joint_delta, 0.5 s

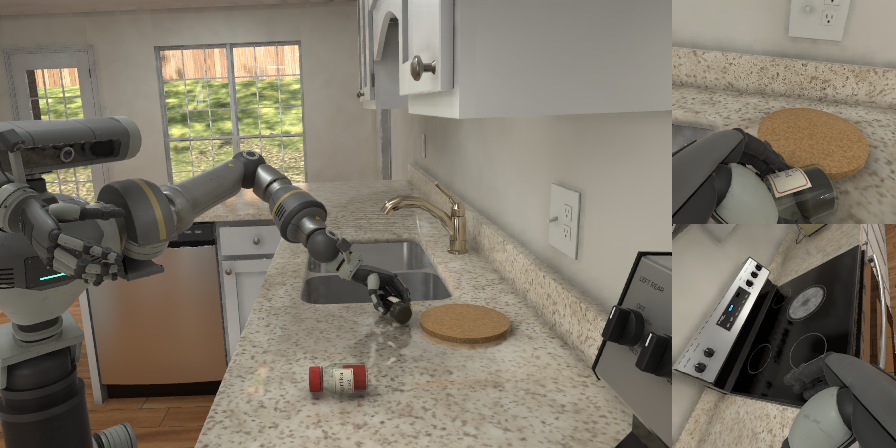R joints 111 39 -48 143 -121 93 -15, 529 -6 296, 37 90 -23, 80 -43 -42, 81, tips 13 -10 103, 18 89 104, 3 90 105, -11 90 102, -24 88 86. L joints 74 114 -77 120 20 -29 149, 527 549 30, 66 -25 -71, -35 -94 0, 40, tips 13 -14 104, 17 -66 105, 3 -66 105, -10 -62 102, -23 -63 92. Torso joints 161. Camera 1205 -276 446, -70 68 -21, 71 71 -4

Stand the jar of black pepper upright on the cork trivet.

L451544586513602513442485t501473493i500517497m500510498r500504499l500502500
